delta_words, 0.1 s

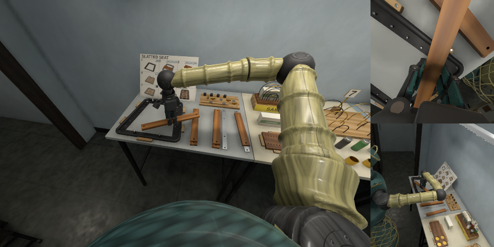R -78 513 548, 1 100 0, 31 -1 -95, 38. Base. Head -18 45. Camera 594, 0 71 71, 100 0 0

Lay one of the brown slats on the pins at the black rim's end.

R left 65 down 1 near 6 cw 19 tipleft 1 close 10 B500500500 E501500
